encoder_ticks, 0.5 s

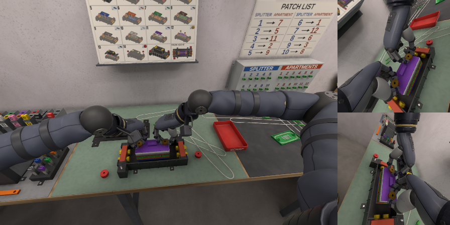R joints 93 60 -94 124 81 -52 15, 459 -139 100, 0 0 -100, 62 79 0, 17, tips 16 32 124, 24 63 125, 7 64 125, -10 40 59, -21 40 54. L joints 85 26 -85 110 64 -65 40, 486 -40 99, 0 0 -100, -67 74 0, 16, tips 15 -32 123, 24 -62 126, 6 -63 125, -9 -40 59, -21 -39 54. Torso joints 647. Base. Head -20 39. Camera 130 -30 520, 73 -27 -62, -35 -94 0
3104,2728,983,3457,2973,1452,2224,17,16,32,124,24,63,125,7,64,125,-10,40,59,-21,40,54,3019,2346,1079,3303,2778,1312,2508,16,15,-32,123,24,-62,126,6,-63,125,-9,-40,59,-21,-39,54,647,0,0,2048,1816,2488

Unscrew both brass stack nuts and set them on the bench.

3007,2632,1107,3230,3371,1248,1434,2,16,42,121,23,55,124,6,57,123,-9,42,56,-21,41,52,3026,2200,1065,3300,2618,933,3126,1,16,-38,122,23,-57,125,6,-59,124,-10,-41,57,-21,-40,51,646,0,0,2048,1816,2488
